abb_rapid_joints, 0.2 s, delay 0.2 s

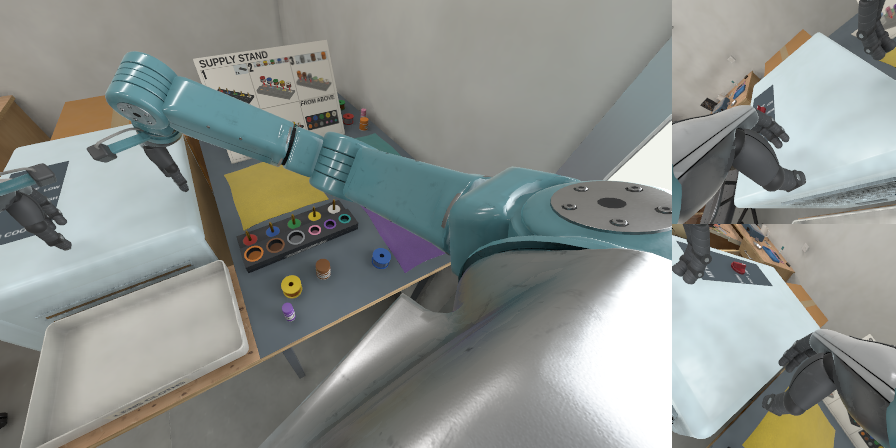R joints 74 13 -49 78 30 -90 42, 640 -99 182, 0 0 -100, 100 0 0, 50, tips 15 14 125, 21 79 125, 4 79 125. L joints 96 22 -86 78 57 -73 60, 640 101 182, 0 0 -100, -100 0 0, 50, tips 15 -14 125, 21 -79 125, 4 -79 125. Torso joints 310. Base. Head -44 50. Camera 122 -53 521, 46 -45 -77, -70 -72 0
T_ROB_R: MoveAbsJ [73.7,13.3,-48.7,77.7,30.3,-89.6,41.7], vmax, fine, tool0;
T_ROB_R: g_MoveTo 49.8;
T_ROB_R: Set_thumb [15.2,14.3,124.6];
T_ROB_R: Set_index [21.1,79.1,125.2];
T_ROB_R: Set_middle [4.2,79.2,125.1];
T_ROB_L: MoveAbsJ [95.7,22.2,-86.2,77.8,56.8,-72.6,59.6], vmax, fine, tool0;
T_ROB_L: g_MoveTo 49.9;
T_ROB_L: Set_thumb [15.0,-14.3,124.6];
T_ROB_L: Set_index [21.0,-79.3,125.1];
T_ROB_L: Set_middle [4.3,-79.1,125.1];
Set_torso [310.0];
Set_base [0.0,0.0,0.0];
Set_head [-44.2,50.4];

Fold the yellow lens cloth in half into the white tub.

T_ROB_R: MoveAbsJ [73.7,13.4,-48.7,77.9,30.3,-89.6,41.7], vmax, fine, tool0;
T_ROB_R: g_MoveTo 49.7;
T_ROB_R: Set_thumb [15.5,13.8,124.3];
T_ROB_R: Set_index [21.0,78.5,125.4];
T_ROB_R: Set_middle [4.1,79.1,125.1];
T_ROB_L: MoveAbsJ [95.7,22.3,-86.2,77.9,56.8,-72.7,59.7], vmax, fine, tool0;
T_ROB_L: g_MoveTo 49.7;
T_ROB_L: Set_thumb [15.3,-13.8,124.3];
T_ROB_L: Set_index [21.0,-78.6,125.4];
T_ROB_L: Set_middle [4.2,-78.3,125.1];
Set_base [25.0,-48.8,-6.8];
